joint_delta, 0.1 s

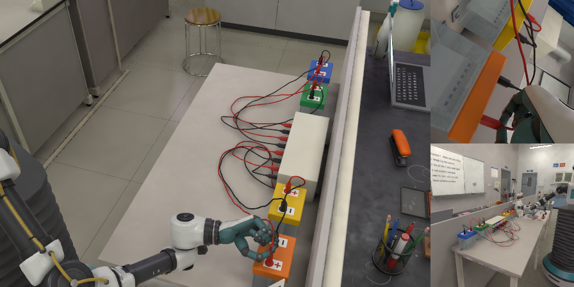R joints -13 53 81 -55 -52 39, 391 -691 161, -4 -100 -7, 99 -5 16, 0, tips 16 35 107, 19 52 108, 7 44 67, -10 42 60, -22 40 54. Torso joints 333. Base. Camera -119 -955 1019, 55 49 -67, 67 -75 0

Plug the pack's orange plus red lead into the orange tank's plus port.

R511482480474512511500t502509496i502492495m500500498r500501498l501501498 B500500500
